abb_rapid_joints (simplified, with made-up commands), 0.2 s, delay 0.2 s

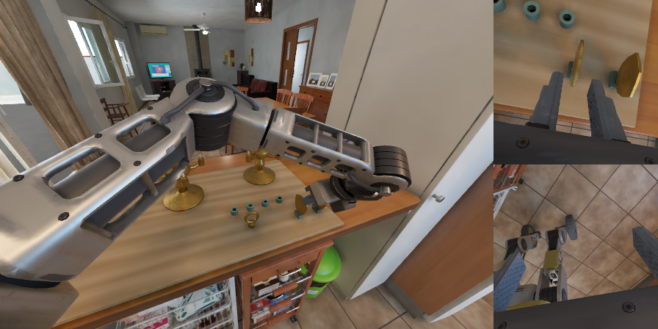R joints 121 72 -96 119 -70 106 -130, 340 -300 217, 0 0 -100, 0 -100 0, 110. L joints 107 -5 -110 80 -99 91 123, 497 -18 114, 44 36 -82, 64 -77 0, 26. Torso joints 472. Base. Head 20 31. Camera 124 32 428, 80 30 -52, 35 -94 0
T_ROB_R: MoveAbsJ [121.2,71.7,-96.1,119.1,-69.6,105.5,-130.3], v10, fine, tool0;
T_ROB_R: g_MoveTo 110.0;
T_ROB_L: MoveAbsJ [106.7,-5.4,-109.8,79.7,-99.0,91.2,122.9], v10, fine, tool0;
T_ROB_L: g_MoveTo 26.4;
Set_torso [471.8];
Set_base [0.0,0.0,0.0];
Set_head [20.5,31.3];

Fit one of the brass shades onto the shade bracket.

T_ROB_R: MoveAbsJ [121.2,71.7,-96.1,119.1,-69.6,105.6,-130.3], v10, fine, tool0;
T_ROB_L: MoveAbsJ [103.8,-4.7,-112.2,77.9,-101.3,88.5,122.3], v150, fine, tool0;
